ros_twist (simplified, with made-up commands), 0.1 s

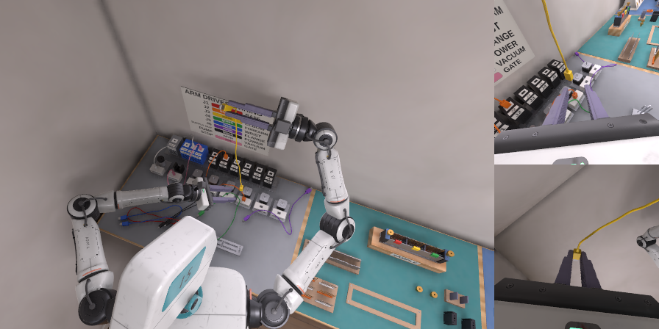R 502 -116 719, 22 97 13, -59 24 -77, 17. L 499 -102 174, 24 -78 -58, -96 -30 0, 38. Base. Camera 4 -145 1274, 51 -2 -86, 1 -100 3

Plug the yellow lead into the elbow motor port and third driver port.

right_twist: {linear: {x: -0.025, y: -0.022, z: 0.012}, angular: {x: 0.18, y: 0.07, z: 0.44}}
right_gripper: {position: 0.000}
left_twist: {linear: {x: 0.000, y: 0.000, z: 0.000}, angular: {x: 0.00, y: 0.00, z: 0.00}}
left_gripper: {position: 0.038}
cmd_vel: {linear: {x: 0.000, y: 0.000}, angular: {z: 0.00}}
